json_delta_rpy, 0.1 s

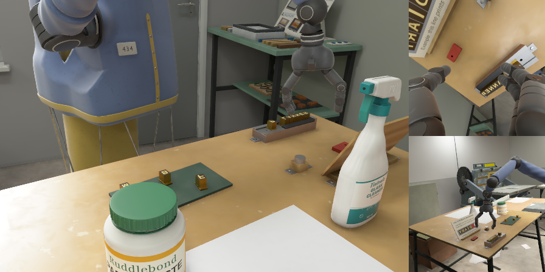R 717 186 117, 11 11 -99, -91 -40 -15, 107, tips 0 -69 177, 15 61 178, -15 61 178. Base. Camera 1165 -745 456, -62 67 -41, 72 69 2

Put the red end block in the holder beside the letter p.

{"arm": {"position": {"x": 16.3, "y": 6.0, "z": -0.8}, "rotation": {"roll": -0.5, "pitch": 1.7, "yaw": -5.1}, "grip": 0.59, "thumb": {"thumb_x": 0.0, "thumb_y": 2.6, "thumb_z": 0.0}, "index": {"index_x": 0.0, "index_y": -3.6, "index_z": 0.0}, "middle": {"middle_x": 0.0, "middle_y": -3.9, "middle_z": 0.0}}}
